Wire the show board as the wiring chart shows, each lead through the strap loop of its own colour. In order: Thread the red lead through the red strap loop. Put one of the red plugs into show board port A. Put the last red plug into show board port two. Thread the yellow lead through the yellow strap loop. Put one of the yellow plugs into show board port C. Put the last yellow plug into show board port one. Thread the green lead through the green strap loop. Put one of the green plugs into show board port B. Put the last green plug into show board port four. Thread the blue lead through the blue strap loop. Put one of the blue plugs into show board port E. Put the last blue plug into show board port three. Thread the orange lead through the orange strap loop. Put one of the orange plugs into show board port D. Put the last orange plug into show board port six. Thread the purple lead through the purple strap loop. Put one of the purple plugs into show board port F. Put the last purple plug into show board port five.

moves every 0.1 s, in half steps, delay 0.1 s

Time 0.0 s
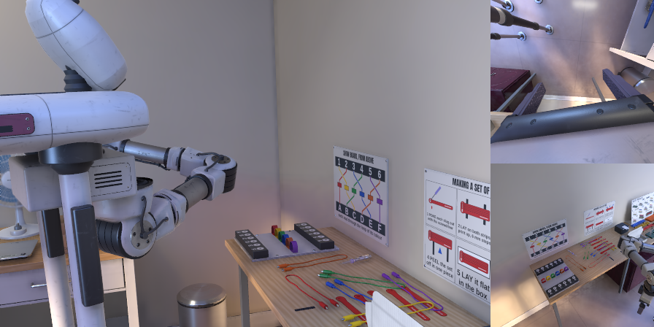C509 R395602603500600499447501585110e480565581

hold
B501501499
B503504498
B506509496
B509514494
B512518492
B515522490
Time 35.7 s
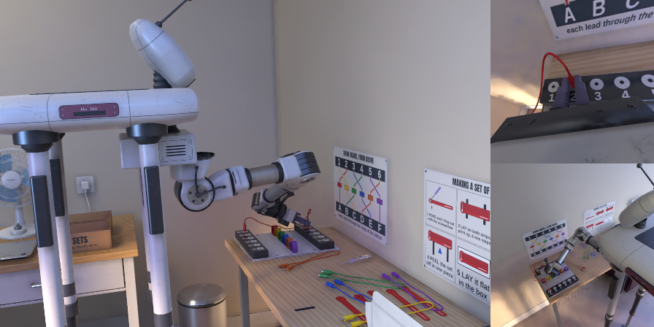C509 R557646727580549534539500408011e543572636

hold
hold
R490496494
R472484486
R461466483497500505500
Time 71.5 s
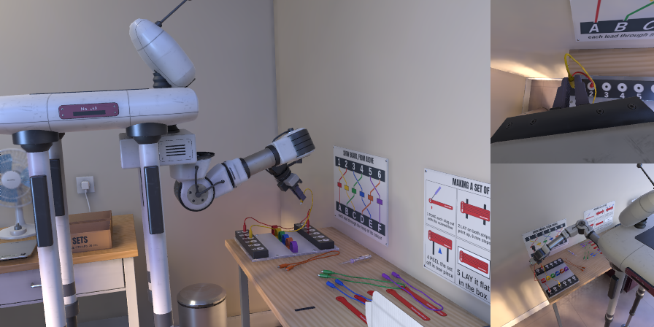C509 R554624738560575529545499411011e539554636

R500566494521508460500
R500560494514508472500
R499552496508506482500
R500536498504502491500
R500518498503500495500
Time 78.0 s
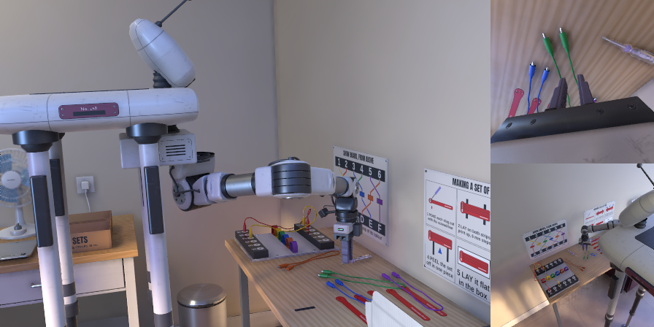C509 R573646617500600500550500587021e526564544

R509528496500496500500
R515548494500492500500
R516556496502492500500
R513552495500494500500
R506542499
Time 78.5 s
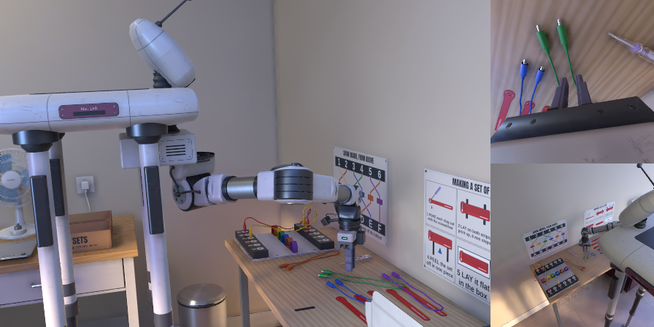C509 R576654616500600500546500589016e527569544

R502528500
hold
hold
R498508500500500500484
hold
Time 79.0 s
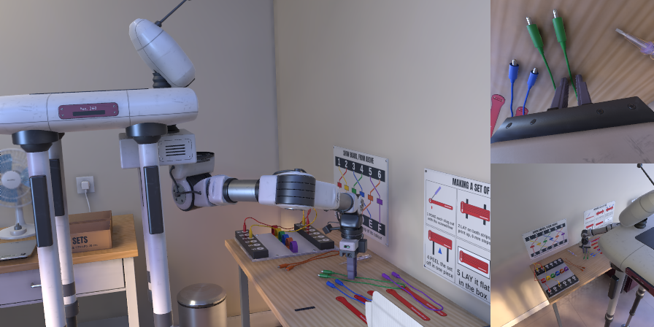C509 R577659616500600499545500589016e528572545

hold
hold
R500506502
R500486502
R497458505502498500500
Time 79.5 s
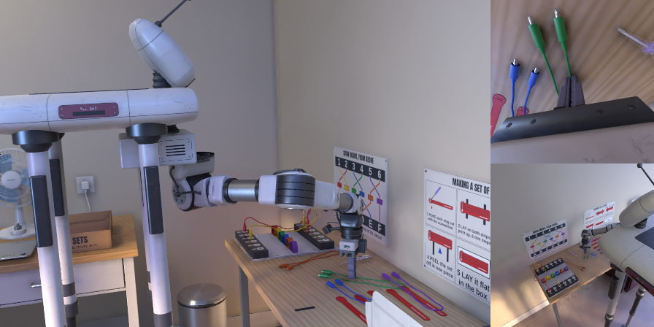C509 R576659615500600499545501589002e528571545

R488420511501496498500
R475394517501494496500
R465380525500490494500
R458378531502488493500
R457378533502488493500
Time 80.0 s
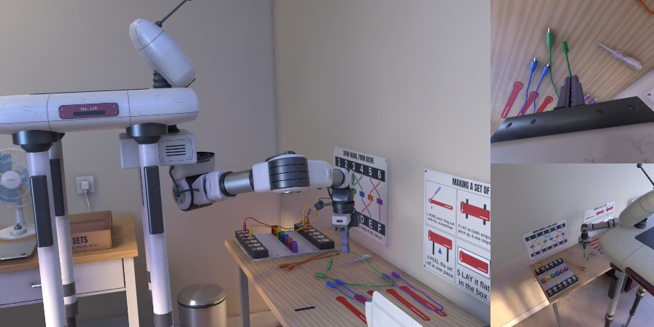C509 R572636620504600501540498592002e524560543

R455378534500488494500e481456499
R452382537500488494500e490476500
R443390543501486496500e499490502
R433402552503486495500e510496514
R420416561501486498500e517486525
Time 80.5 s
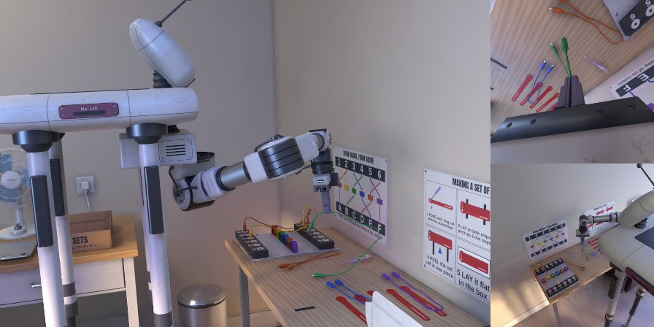C509 R559607629510599503529494595002e520550543

R408436570501486498500
R400456579502484500500e537490550
R397476582502484501500e548504560
R395492582503486503500
R395500582503486503500e550498582
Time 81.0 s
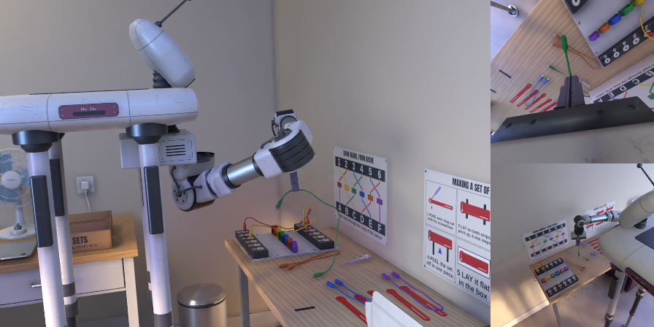C509 R536594648511599506517492598002e527548553

R396502586505486505500e553506596
R408510595504484507500e551502613
R427520605502482508500e551512628
R469534609499480511500e551544629
R515548608498478515500e544564611
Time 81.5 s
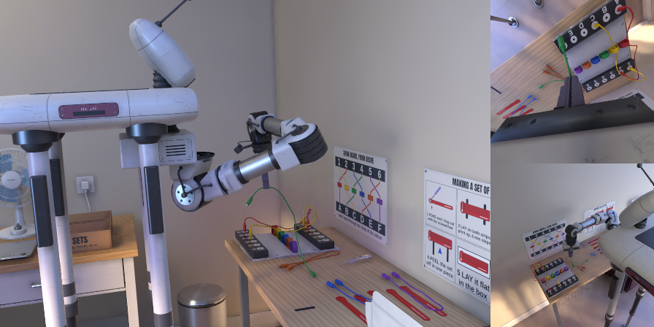C509 R513596672505599509503491600002e540547579

R556556593496480516500
R579558577495482514500e517538558
R593556565495484512500e511534551
R598556562495486512500
R599558560495486514500
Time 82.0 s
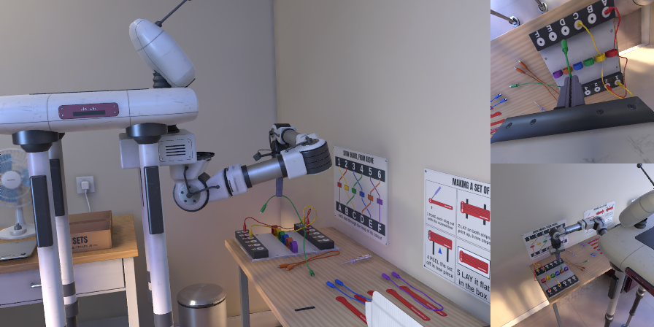C509 R529610693491600503488496599002e547559600

R601558559493486514500
R595560559493486512500
R584566557494488510500
R563576554496490509500
R541582548496494507500
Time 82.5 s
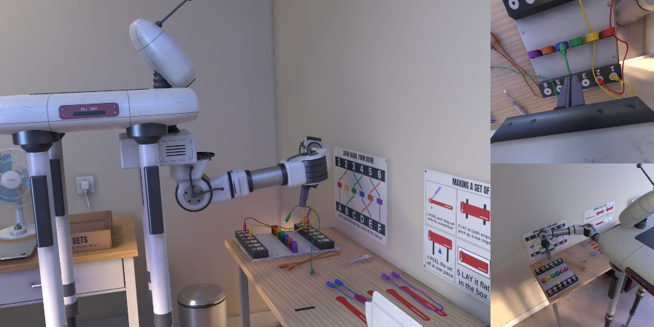C509 R551625707480598496477499597002e548571619

R522572538497498505500
R509556527
R505532511
hold
R502500500500500502500
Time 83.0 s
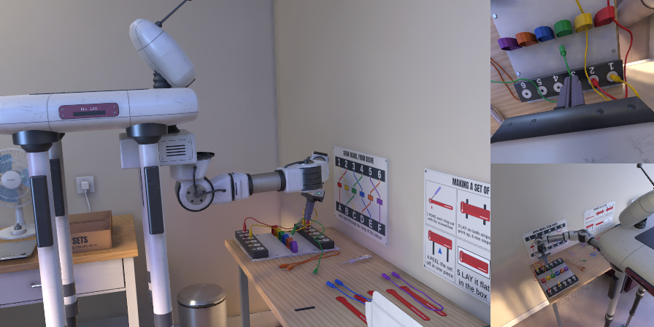C509 R554639715477597494476501597002e545579631

hold
hold
hold
hold
hold
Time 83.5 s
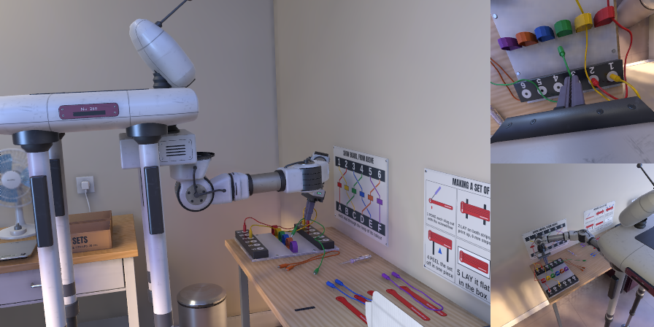C509 R554639715476597494476500597002e545580631

R495502497500514500500
R486506495500530500500
R479512491502540500500
R475518490501536498500
R475528490500524498500
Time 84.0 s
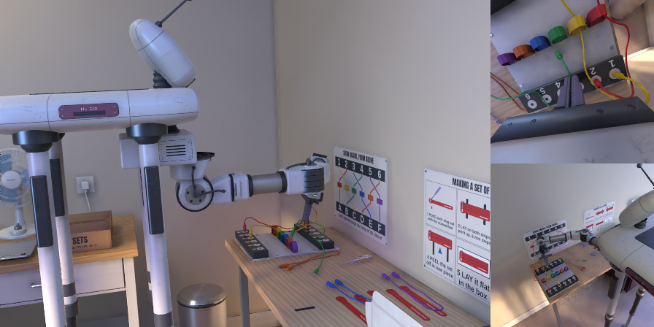C509 R552640714475597498492500600002e546580627

R473532492500510498500
R476534494499502496500
R476532494500500494500
R476530494500500494500
R475528492500500494500
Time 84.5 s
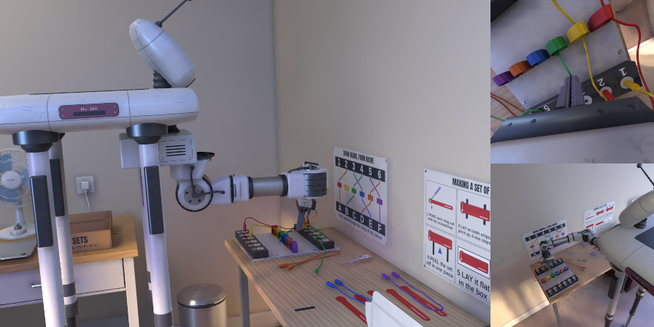C509 R545648712479598501503500600002e548583622

R473524492500500494500
R473520492500500492500
R474514494500500492500
R473510492498500492500
R474508494498500492500
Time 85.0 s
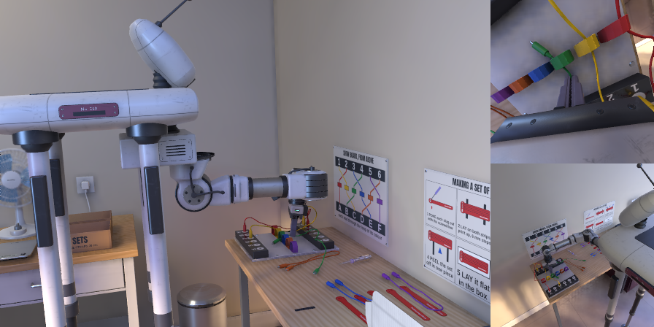C509 R538653710486599501503500600002e548584620

R476506494500500492500
hold
R495502497
hold
hold
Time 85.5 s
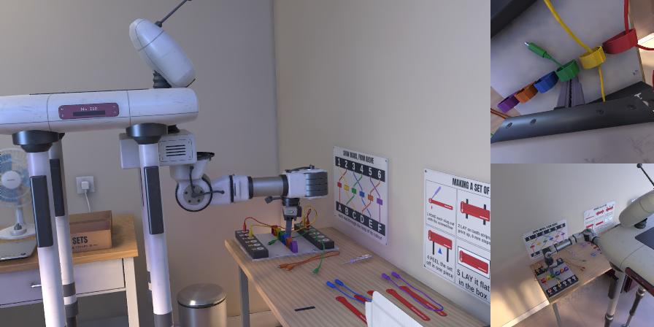C509 R535655709490600500503500600002e548583619

hold
hold
hold
hold
hold
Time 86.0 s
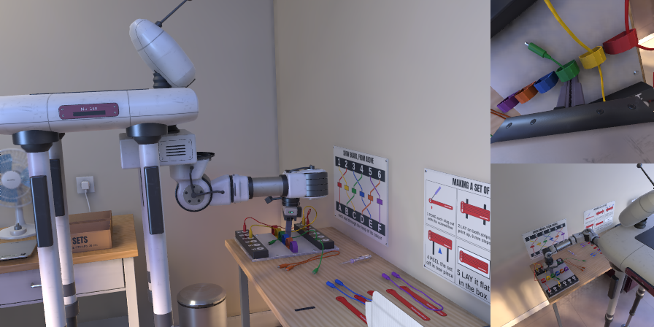C509 R535655709490600500503500600002e548583619

R500500500500498500518
hold
R500500500500500500500
hold
hold
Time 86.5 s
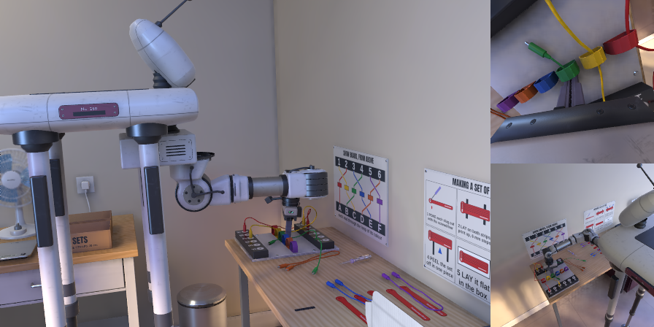C509 R535655709490600500502500600008e548583619

hold
R500494500
R500480500
R500460500
R500444500
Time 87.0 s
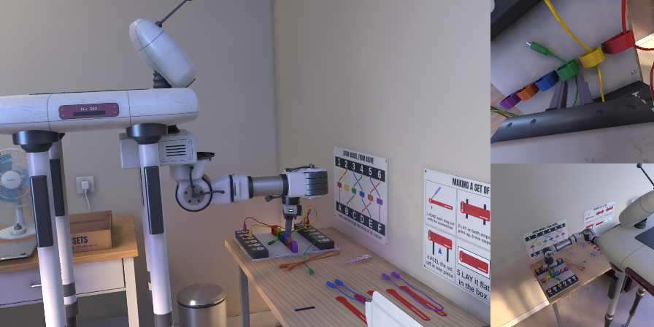C509 R535652709490600500502500600020e548582619

R500436500
R500446500
R500464500
R500484500
hold
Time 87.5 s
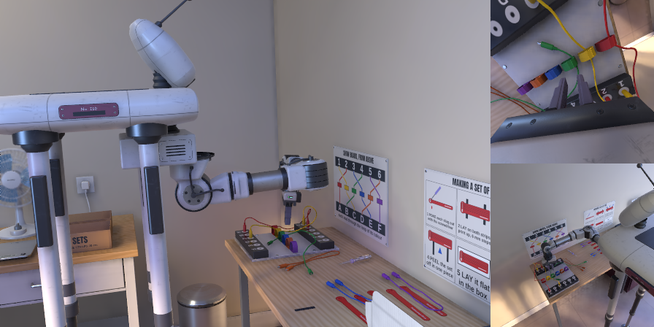C509 R535640709490600501502500600020e548575619

hold
R500500500
hold
hold
hold
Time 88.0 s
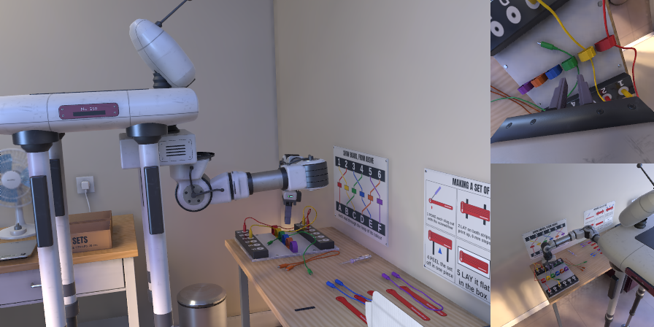C509 R535640709490600500502500600020e548575619

hold
hold
hold
hold
hold
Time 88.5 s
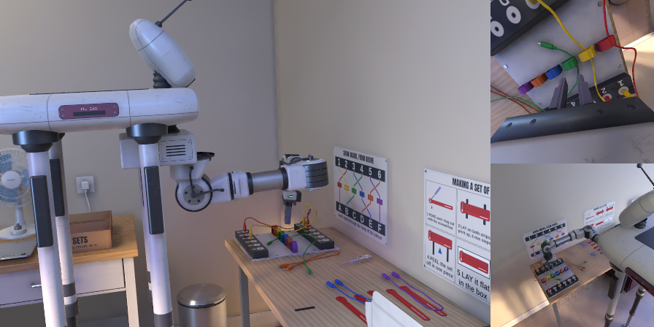C509 R535640709490600500502500600020e548575619

hold
hold
hold
hold
R495496497499516496500
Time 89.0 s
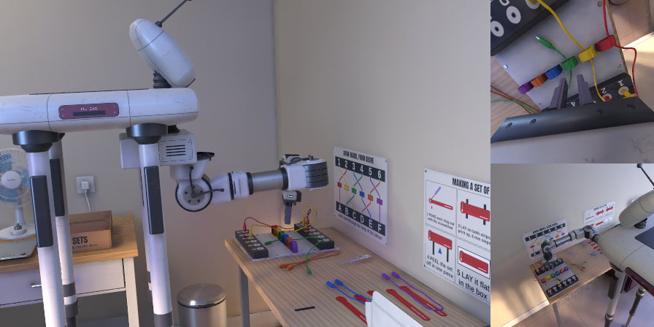C509 R535640709490600500502500600020e548575619

R488492495498538490500
R481486490495564481500
R474484486492586475500
R469488483485600475500
R469496483480608476500
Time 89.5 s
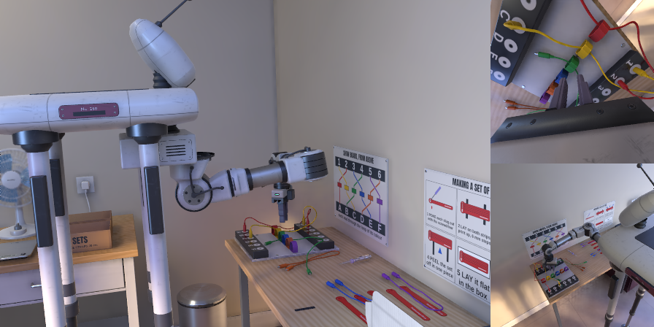C509 R530637707504600498549500587020e547568619

R469504483474610480500
R469508483473612482500
R468510481470610489500
R468514481468610496500
R469524483468604502500
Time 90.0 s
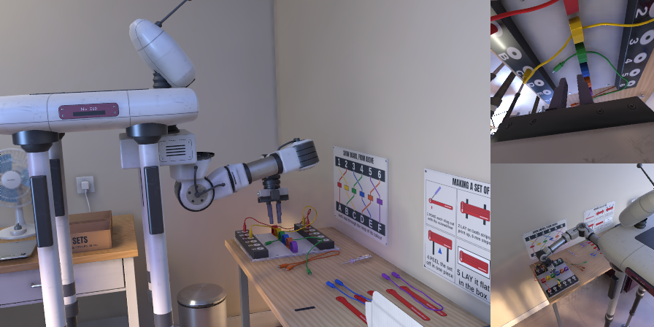C509 R523638702503595469599501511020e542562634

R472534486472592505500
R481540490479568505500
R488538493487546505500
R493524498495522503500
R498510499498508500500
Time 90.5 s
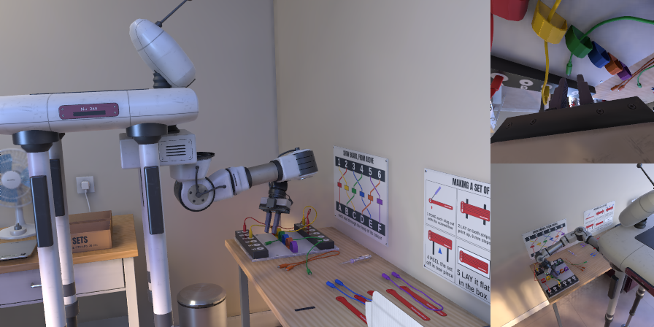C509 R517646699475587457587500450020e542570638

hold
hold
hold
R500508500502512500500
R498516499502526500500
R497526497502538500500
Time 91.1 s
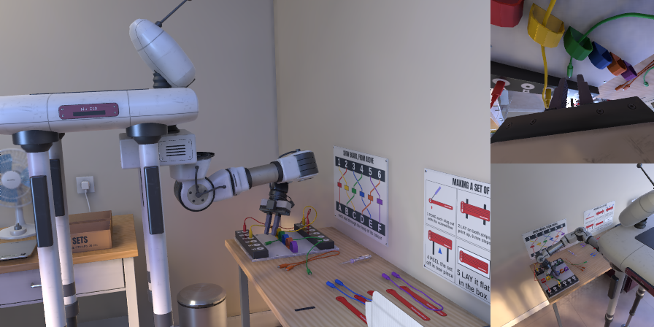C509 R517648699473587459583500445020e542571637

R495532497502540500500
R496532499502530500500
R498526500502516500500
R500516500
hold
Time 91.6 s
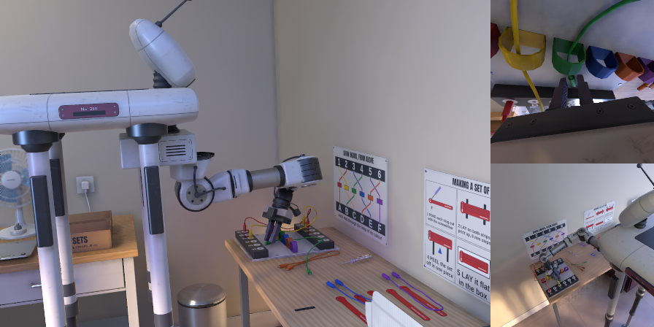C509 R516655699465588468568500426020e545575632

hold
R500500500
hold
R500500500500500500480
hold
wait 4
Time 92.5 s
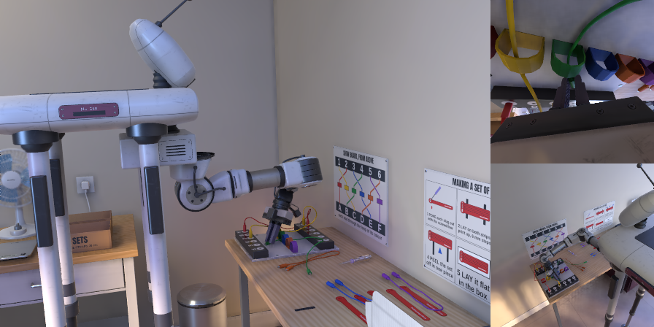C509 R516655699465588468568500426012e545576632

R498488499501500498500
R492468494505502495500
R487444491510504489500
R484426487513504484500
R478418495521506476500
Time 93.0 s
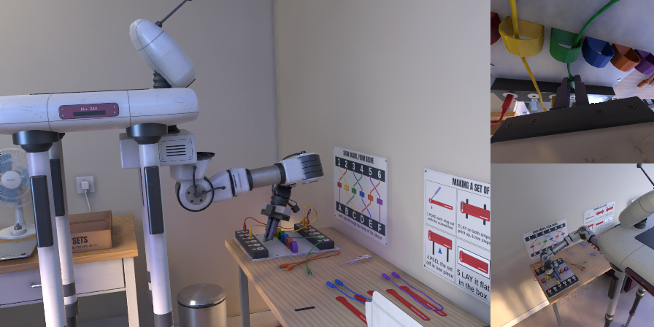C509 R515650698468590472567500425011e545571628

R468420510531510466500
R460428529539514451500e486424477
R453436545545518439500e486456503
R453454551550518430500e484482537
R458476548551520425500e477500574
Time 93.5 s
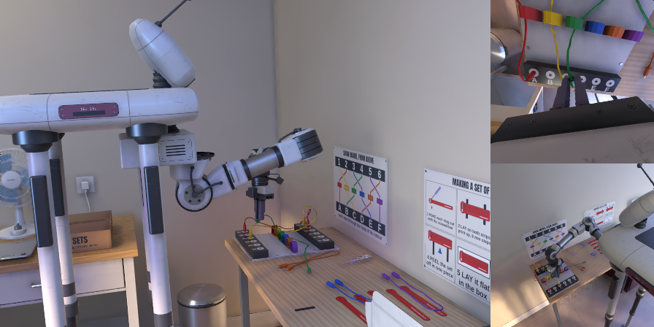C509 R508632701495600495560499420011e543553622

R462498538550520421500e461500609
R468518529547520422500e436496640
R476532518542518430500
R484542512532516440500
R491546506522512455500e422530610
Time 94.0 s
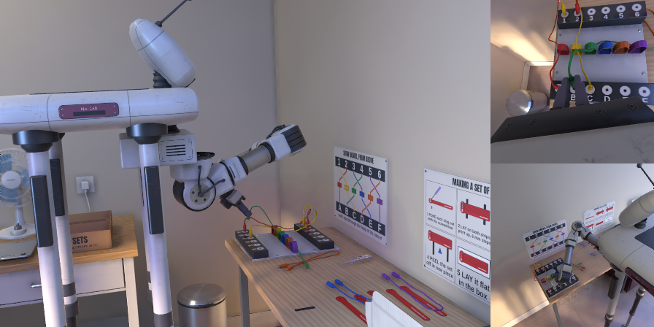C509 R498631711563572531545500411011e532552649

R497542503513508470500e441530577
R500528500508504484500e467522541
R500516498
hold
hold
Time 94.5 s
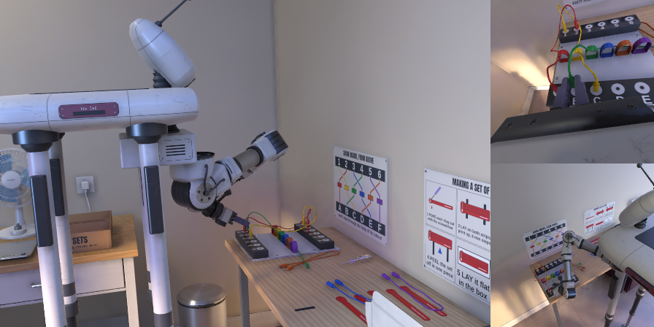C509 R497639712579550534539501408011e520558666

hold
R500510500500500498500
R500518500501500496500
R498524499
R500522498
R500522500
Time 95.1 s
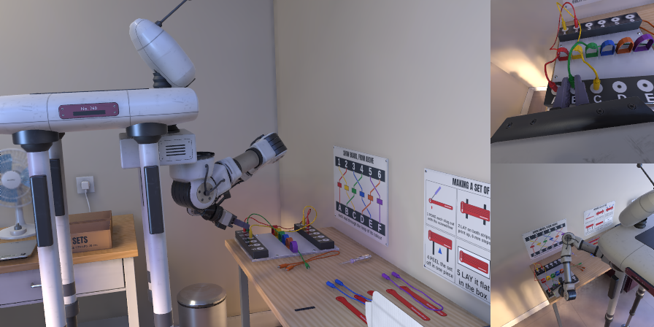C509 R496642712580549534539500408011e519561668

R500524500
R500528500
R502530500
R502524500
hold
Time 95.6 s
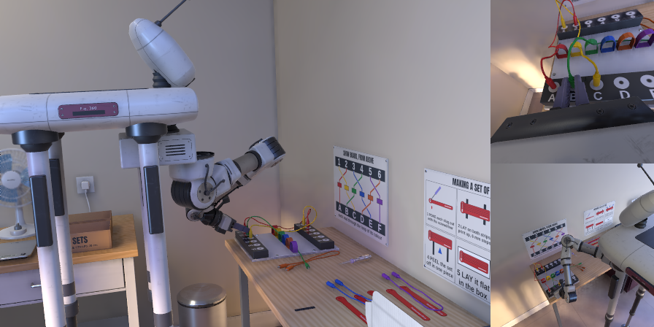C509 R496645711582546535539500408011e518564670

R502524501496500507500
R502522501
hold
R502516501
R502510501
